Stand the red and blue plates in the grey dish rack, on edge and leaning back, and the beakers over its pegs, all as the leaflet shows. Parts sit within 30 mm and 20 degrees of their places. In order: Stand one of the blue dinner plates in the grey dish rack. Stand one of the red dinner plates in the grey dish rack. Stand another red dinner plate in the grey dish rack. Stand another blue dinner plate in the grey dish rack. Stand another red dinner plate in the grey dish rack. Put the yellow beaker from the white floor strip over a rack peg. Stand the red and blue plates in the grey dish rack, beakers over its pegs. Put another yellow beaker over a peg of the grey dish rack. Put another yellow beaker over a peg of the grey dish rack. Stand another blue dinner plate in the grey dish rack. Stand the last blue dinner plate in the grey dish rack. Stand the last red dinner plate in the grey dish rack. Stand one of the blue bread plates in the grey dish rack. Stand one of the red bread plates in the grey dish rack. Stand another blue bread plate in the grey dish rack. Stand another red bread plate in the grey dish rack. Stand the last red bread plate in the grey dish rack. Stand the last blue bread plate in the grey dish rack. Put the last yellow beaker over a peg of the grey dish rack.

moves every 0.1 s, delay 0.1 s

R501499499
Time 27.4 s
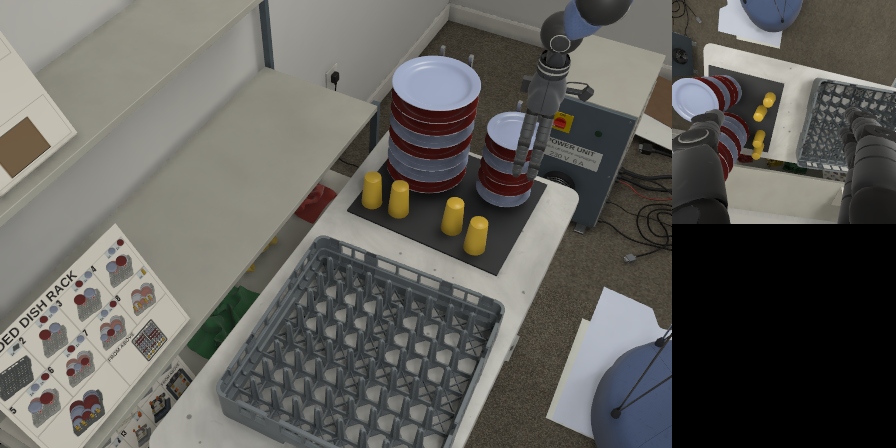C549 R600754531501600500465500406152t500408677i515590678m485590678e671643613

B500501500
B500505499
B500510497
B501515495
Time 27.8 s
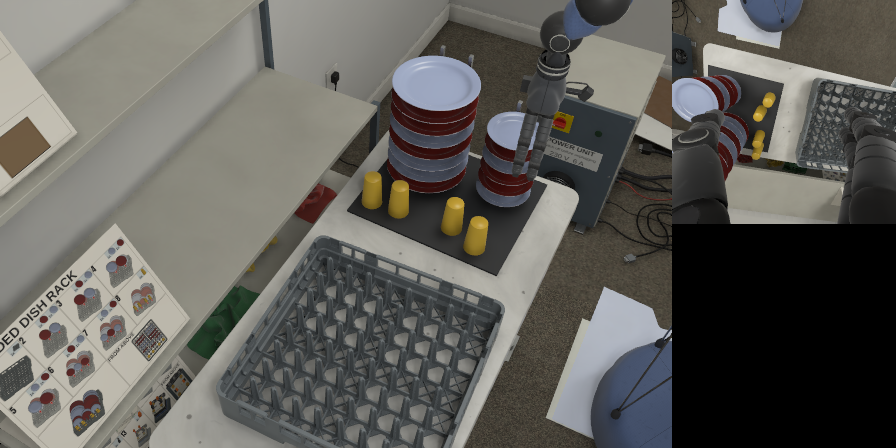C549 R600754530501600500465500406152t500408677i515590678m485590678e671643612

B501520494
B501525493
B501530492
B502535490
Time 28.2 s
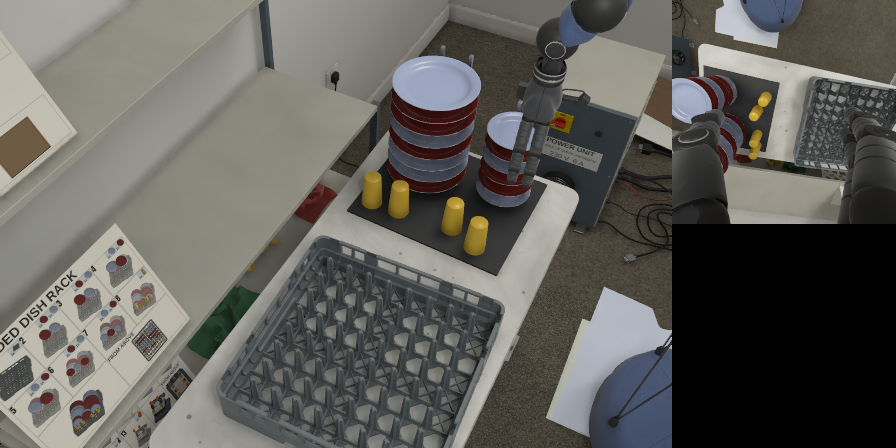C549 R597754525501600500463500407152t500408677i515590678m485590678e670643606

B502540489
B502544487
B503548486
B503553485
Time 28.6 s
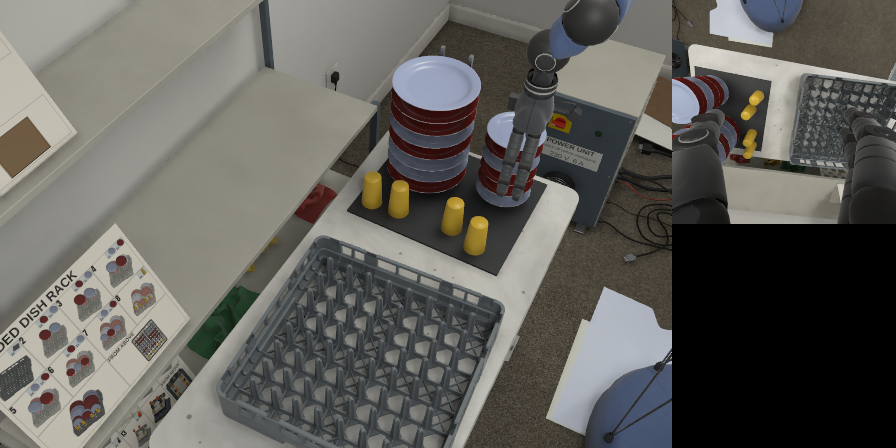C549 R591754515501600500460500408152t500408677i515590678m485590678e666643595

B503557485
B503559484
B503562482
B503566481
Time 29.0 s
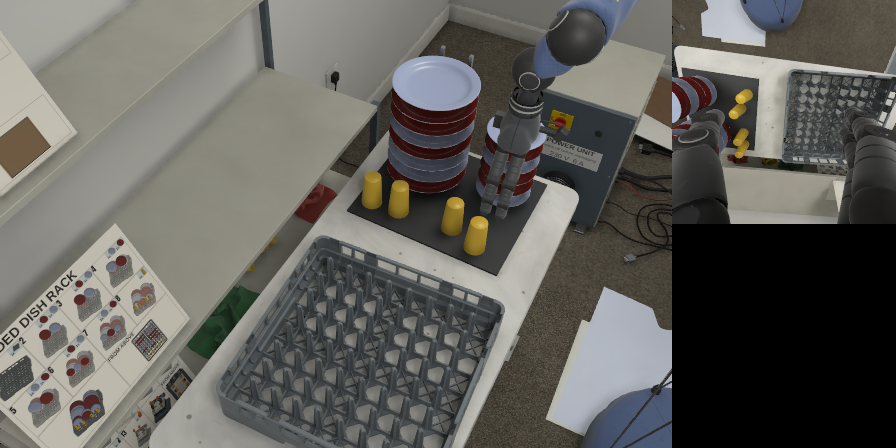C549 R581754502501600500456500410152t500408677i515590678m485590678e661643578

B504569481
B504570480
B504572479
B504575479
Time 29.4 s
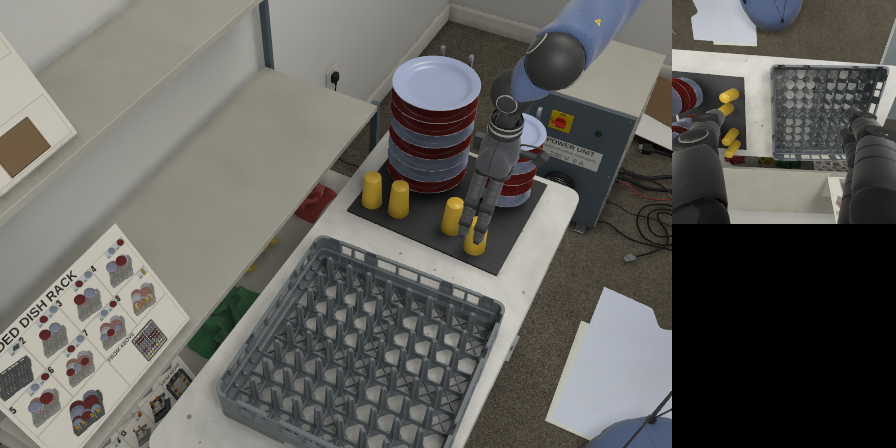C549 R570754486501600500451500413152t500408677i515590678m485590678e654643559

B504576479
B505577478
B505578478
B505578478
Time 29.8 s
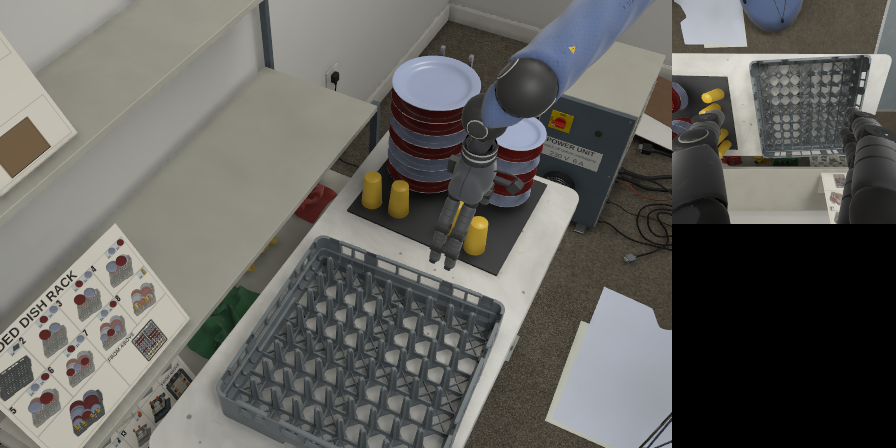C549 R556754470501600499446500416152t500408677i515590678m485590678e644643537

B504578478
B504577478
B504576479
B505576479
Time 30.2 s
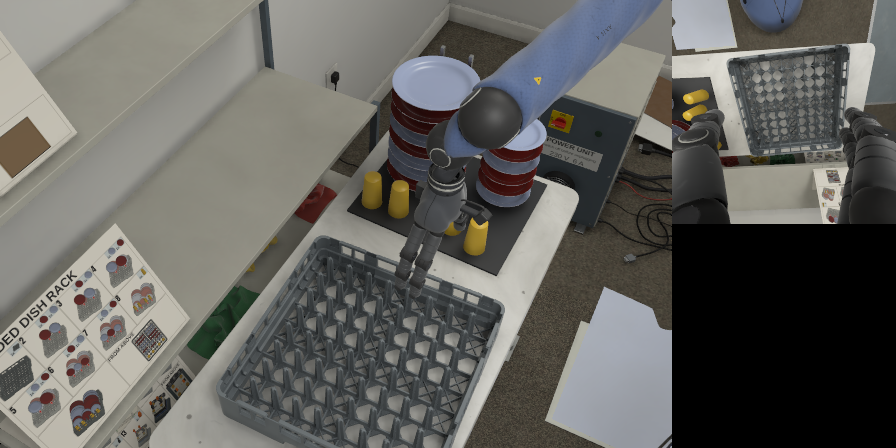C549 R540754454501600499440500420152t500408677i515590678m485590678e633643515

B504574479
B504572480
B504570480
B504567481
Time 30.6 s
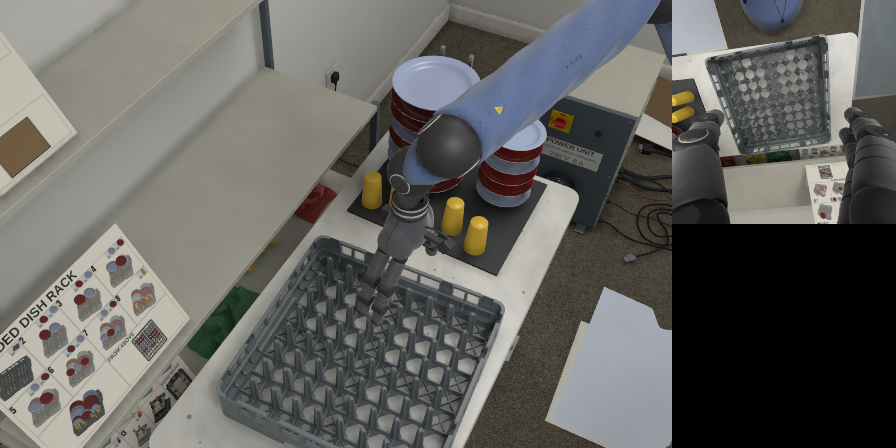C549 R525754440501600499436500424152t500408677i515590678m485590678e620643495

B504565482
B503562482
B503559483
B503555485
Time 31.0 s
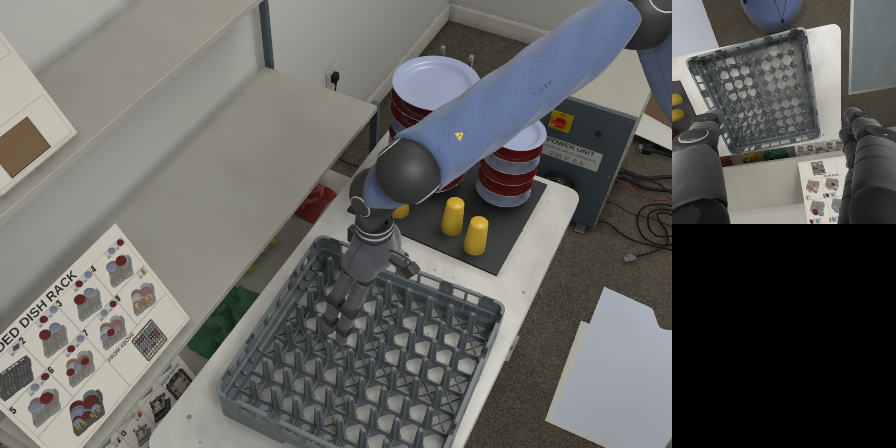C549 R510755429501600499432500427152t500408677i515590678m485590678e609643479

B503551486
B502547487
B502543488
B502538489
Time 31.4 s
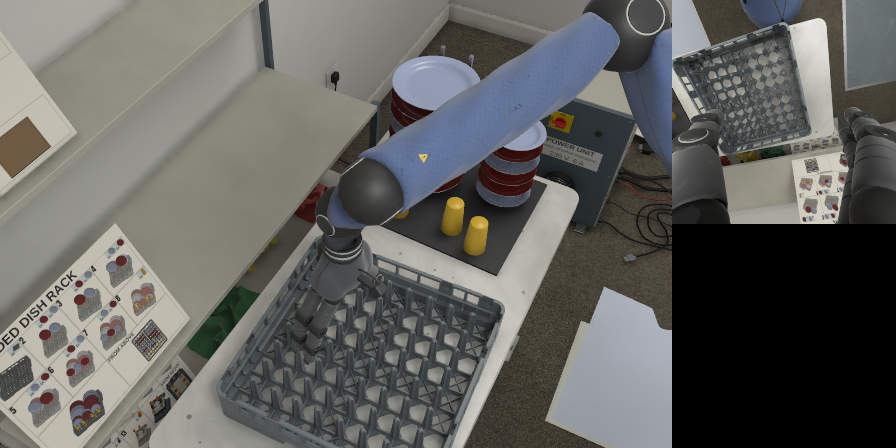C549 R499755420501600499429500430152t500408677i515590678m485590678e599643466

B502534490
B501529492
B501524493
B501519494
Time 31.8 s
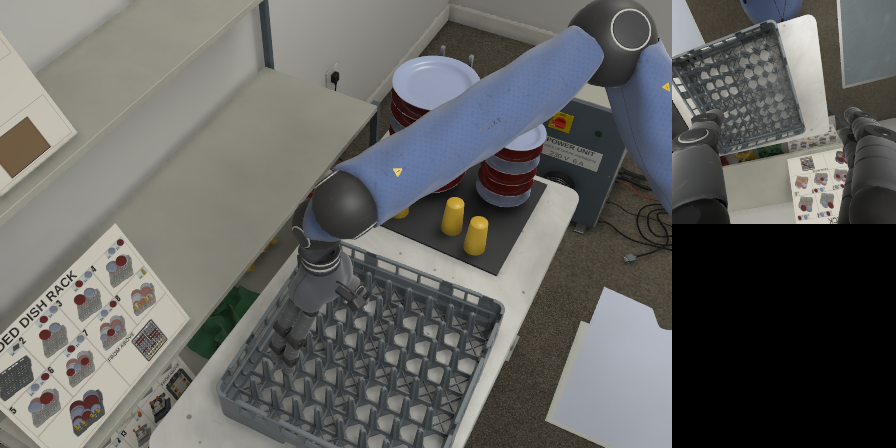C549 R491755415501600499427500432152t500408677i515590678m485590678e592643457

B501514496
B500509498
hold
hold
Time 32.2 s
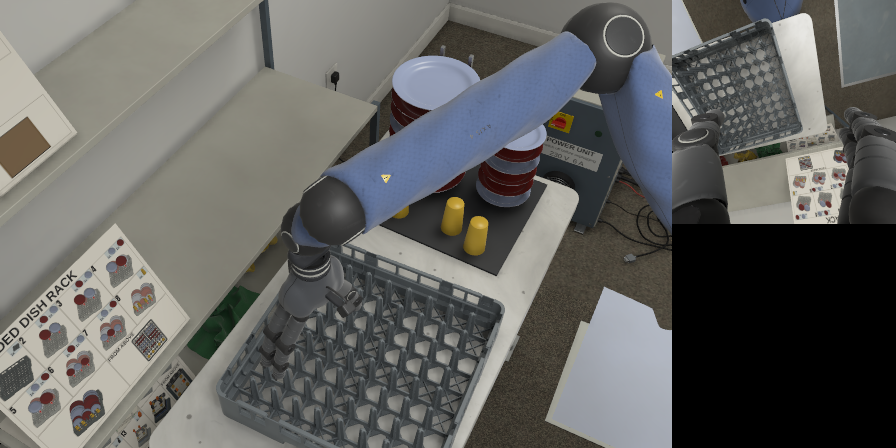C549 R488755413501600499426500433152t500408677i515590678m485590678e589643454

hold
hold
hold
hold
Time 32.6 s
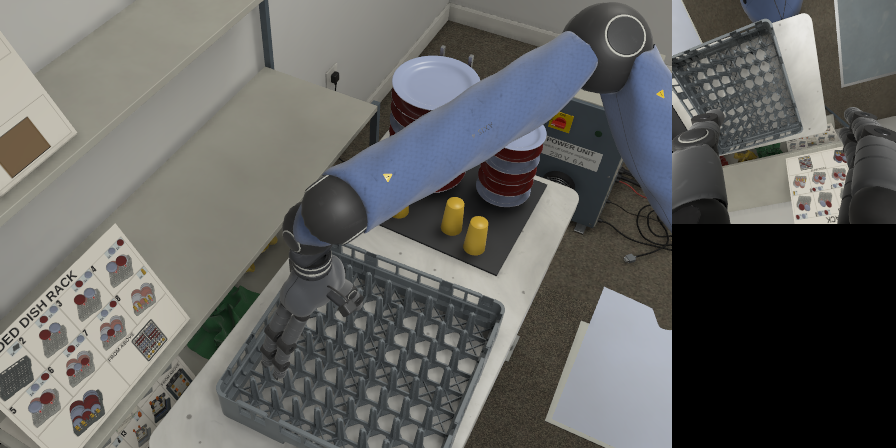C549 R488754414501600499426500433152t500408677i515590678m485590678e589643454

hold
hold
hold
R505500507500502502500t500508500i500492500m500492500
R511502517500504504500t500512500i500488500m500488500
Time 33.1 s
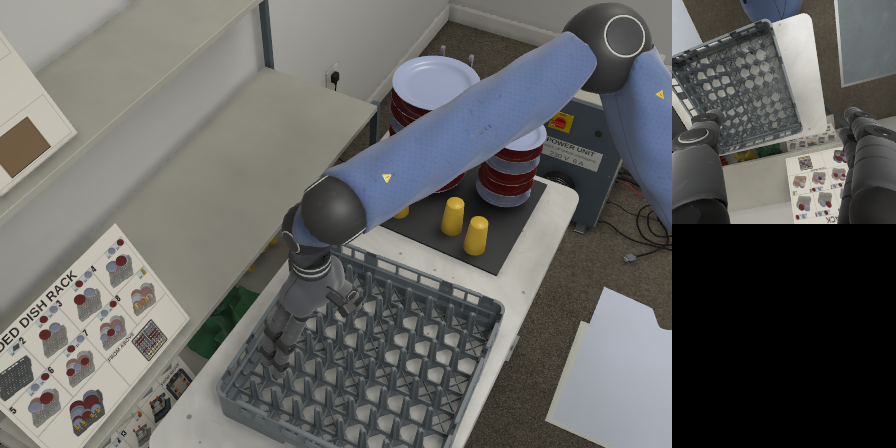C549 R488754413501600499426500433152t500408677i515590678m485590678e589643454

R519504532500506506500t500511500i500489500m500489500
R524506542499508508500t500508499i500490499m500490499e545512538
R529507551499509509500t500506499i500489499m500489499e556515542
R532507555499510510500t500506500i500489500m500489500e562519543
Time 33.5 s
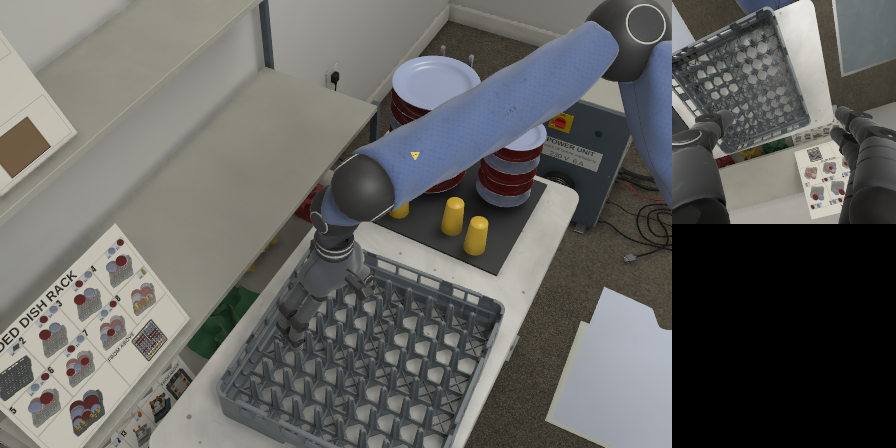C549 R495756426493600499421494439131t500422677i515576678m485576678e602647466

R532508556500510510500t500507500i500488500m500488500e565522541
R533508557500511510500t500508500i500488500m500488500e567523536
R532508556500510510500t500508500i500488500m500488500e567525532
R533507557500510510500t500508500i500488500m500488500e568527528
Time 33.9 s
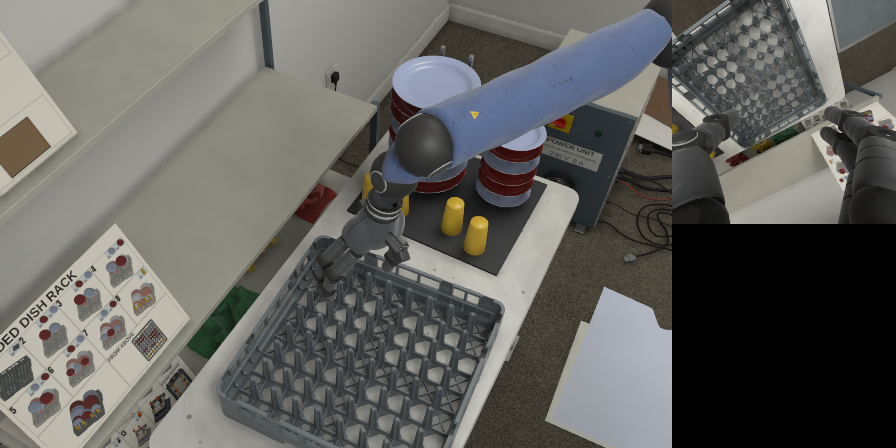C549 R508760451478598500415481451107t500431677i515561678m485561678e629654482

R533508557500510510500t500509500i500488500m500488500e568529524
R533508558500510510500t500509500i500488500m500488500e567530519
R532507557500510510500t500510500i500488500m500488500e566531515
R533508557500510510500t500509500i500488500m500488500e564534512
